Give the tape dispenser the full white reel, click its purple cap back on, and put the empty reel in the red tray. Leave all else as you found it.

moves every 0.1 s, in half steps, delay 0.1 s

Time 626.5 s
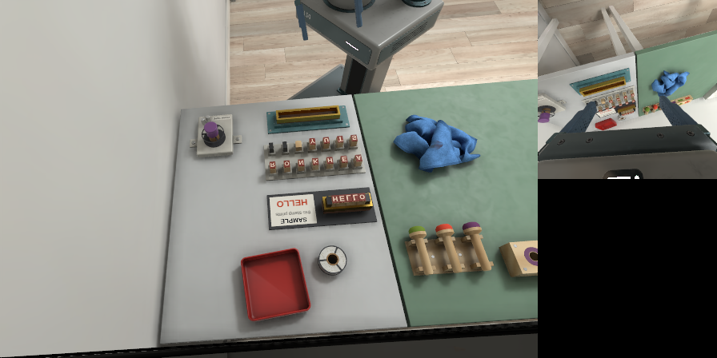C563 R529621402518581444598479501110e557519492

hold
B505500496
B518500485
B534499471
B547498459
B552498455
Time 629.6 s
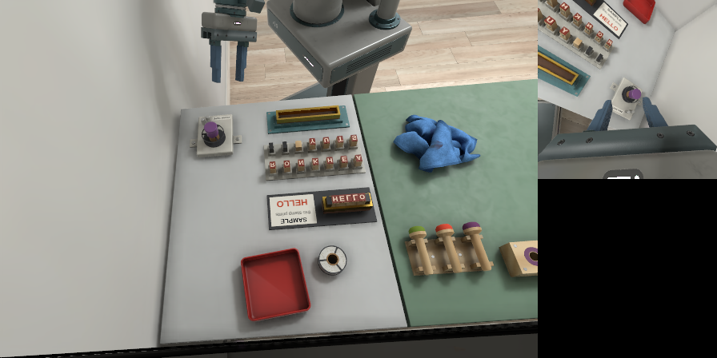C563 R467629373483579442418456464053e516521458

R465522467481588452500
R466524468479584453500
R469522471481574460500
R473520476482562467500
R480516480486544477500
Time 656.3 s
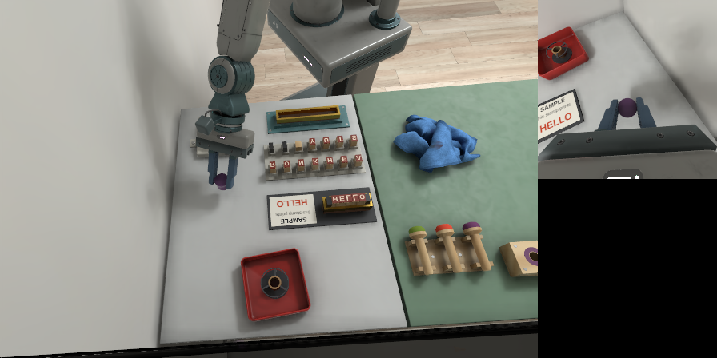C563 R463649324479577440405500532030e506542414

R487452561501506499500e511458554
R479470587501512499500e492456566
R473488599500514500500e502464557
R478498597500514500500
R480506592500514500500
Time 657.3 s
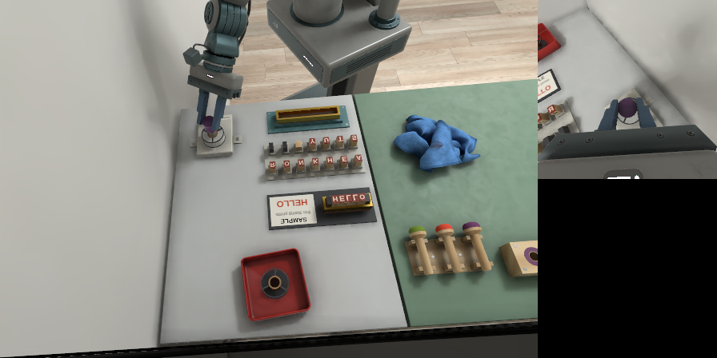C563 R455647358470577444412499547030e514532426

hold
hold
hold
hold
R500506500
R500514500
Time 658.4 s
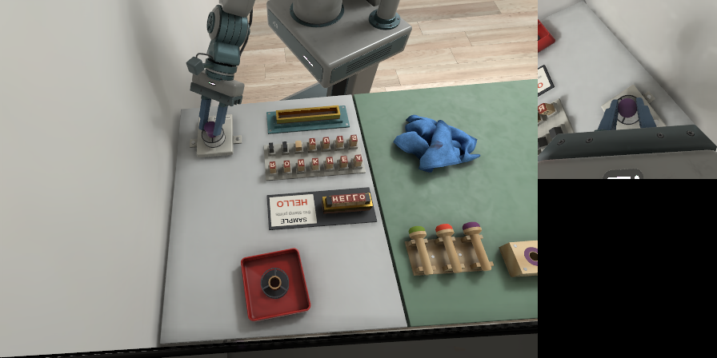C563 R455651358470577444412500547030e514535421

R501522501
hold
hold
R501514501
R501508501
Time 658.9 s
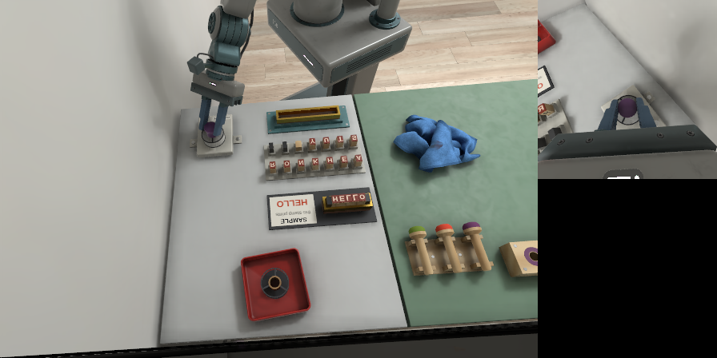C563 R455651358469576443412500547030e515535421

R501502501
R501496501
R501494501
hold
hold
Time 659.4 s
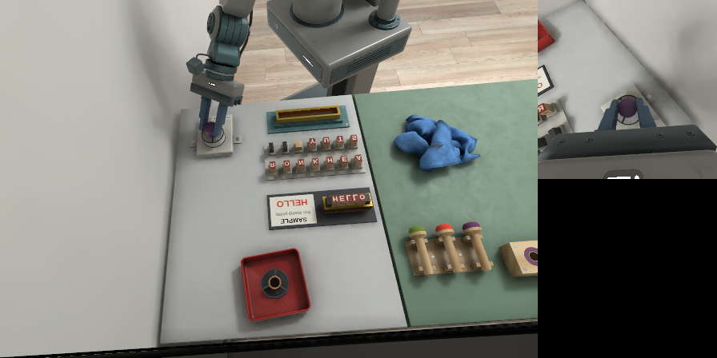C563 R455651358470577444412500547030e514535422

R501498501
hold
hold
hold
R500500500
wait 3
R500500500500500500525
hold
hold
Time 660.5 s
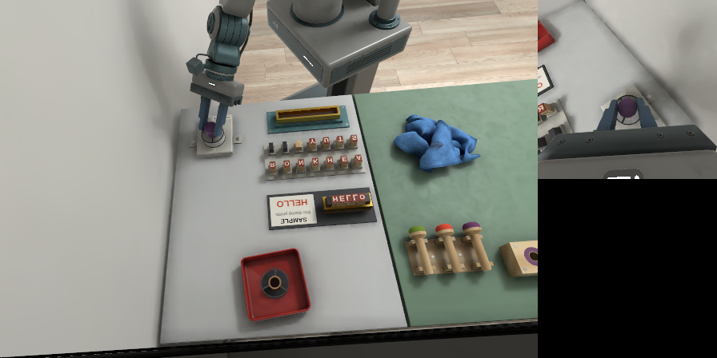C563 R455651358470577444412500547055e514535422

hold
R501496501500500500515
R500480503
R500462503
R500444503
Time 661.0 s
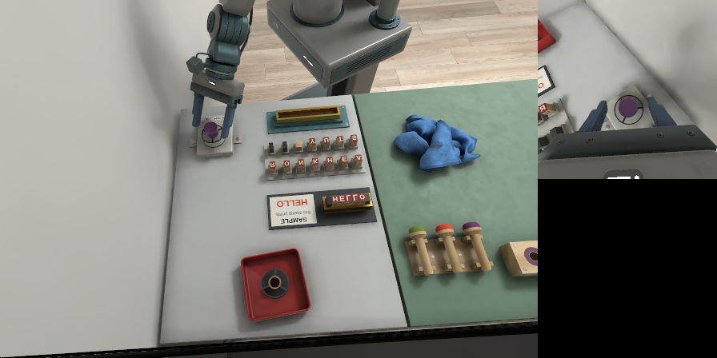C563 R455649358470577444412500547070e514532426

R503436503
R504440507
R504448510
R504456510
R503464509
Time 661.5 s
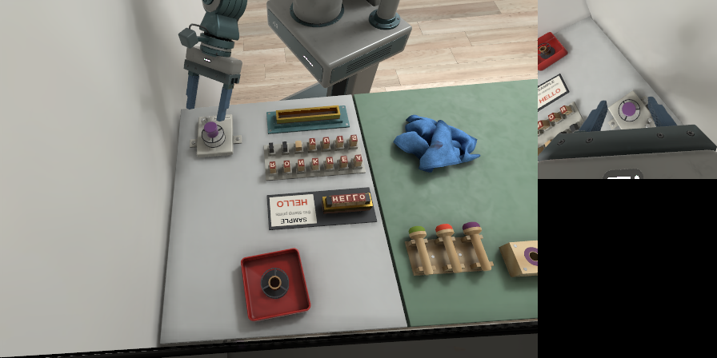C563 R455633360470577444412500547070e511525443

R506478506
R503490503
hold
hold
hold
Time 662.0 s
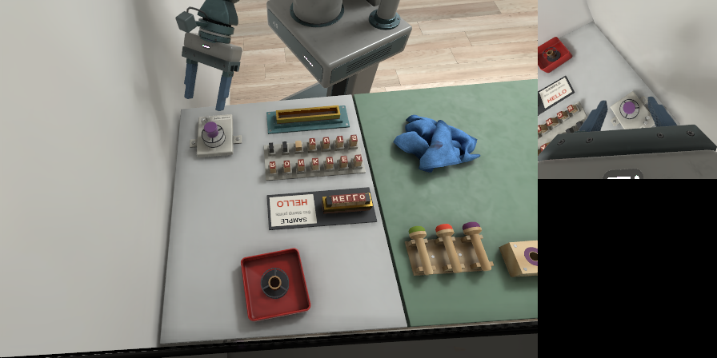C563 R456629361470577444412500547070e514524445

hold
hold
hold
hold
hold
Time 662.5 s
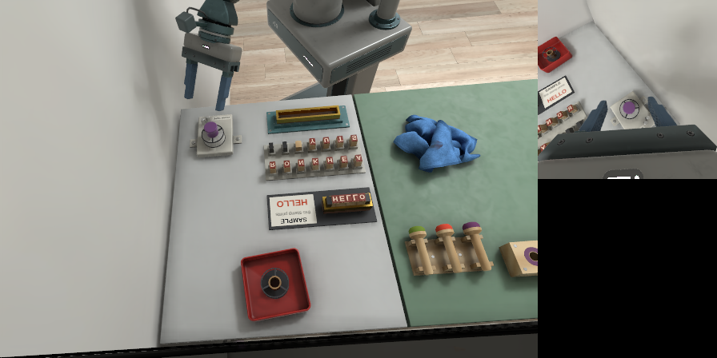C563 R456629361470577444412500547070e514524445

hold
hold
hold
hold
hold
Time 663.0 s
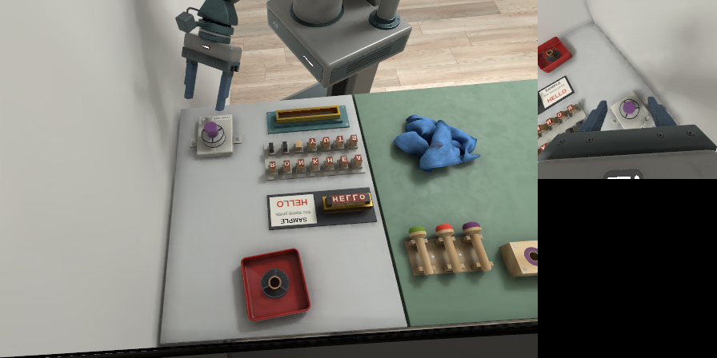C563 R456629361470577444412500547070e514524445

done
